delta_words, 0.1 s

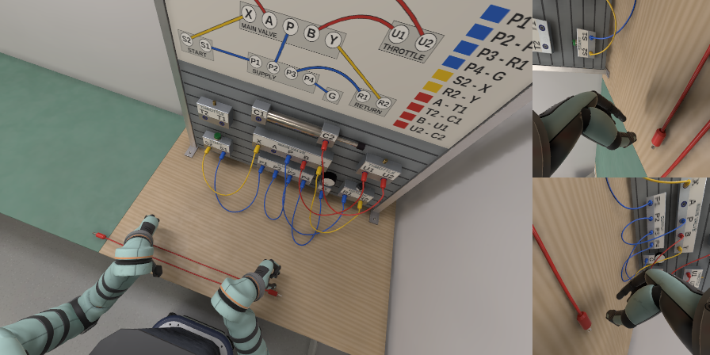R 110 757 101, 54 82 -18, 33 -1 95, 13, tips 13 21 104, 13 57 105, 6 36 62. L -287 757 236, -54 82 19, -32 1 -95, 13, tips 13 -22 105, 13 -58 106, 6 -37 62. Base. Camera 809, 9 86 50, 99 -11 0

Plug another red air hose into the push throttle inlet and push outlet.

R left 5 down 15 near 18 tipaway 0 close 1t500500500i500500500m500500499 L left 4 down 15 near 17 cw 1 open 1t500501500i500500500m500500500 B500500500
